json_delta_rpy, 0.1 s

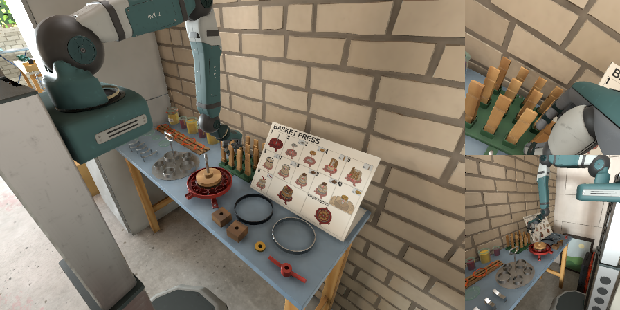R 521 9 981, 9 18 -98, 96 -28 3, 12, tips 15 27 124, 15 65 125, 6 44 73. Base. Camera -139 -568 1535, 63 55 -55, 62 -78 -7

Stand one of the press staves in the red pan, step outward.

{"arm": {"position": {"x": 14.0, "y": 1.5, "z": -3.8}, "rotation": {"roll": -1.5, "pitch": 0.7, "yaw": 2.5}, "grip": 0.10, "thumb": {"thumb_x": 0.0, "thumb_y": 2.3, "thumb_z": 0.0}, "index": {"index_x": 0.0, "index_y": -2.0, "index_z": 0.0}}}
